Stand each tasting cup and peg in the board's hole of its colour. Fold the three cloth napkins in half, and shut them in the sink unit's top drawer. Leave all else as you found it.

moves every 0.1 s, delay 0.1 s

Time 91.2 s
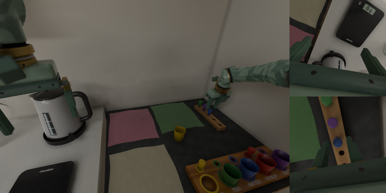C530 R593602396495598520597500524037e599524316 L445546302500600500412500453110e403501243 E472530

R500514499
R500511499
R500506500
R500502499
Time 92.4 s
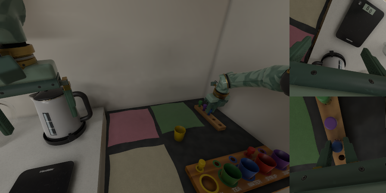C530 R593608396495598520597500524021e598527317 L445546302500600500412500453110e403501243 E472530

R500500499500500500494
hold
R501500500500500500494
hold
hold
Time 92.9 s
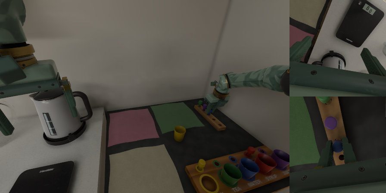C530 R593609396495598520597500524021e599527317 L445546302500600500412500453110e403501243 E472530

hold
R500493499
R500485499
R499475498
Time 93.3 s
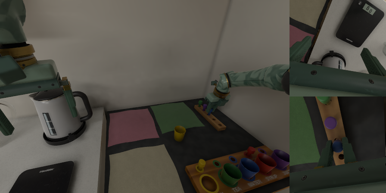C530 R593606396495598520597500524021e599527317 L445546302500600500412500453110e403501243 E472530

R498470494
R497478482
R496490471
R494497465
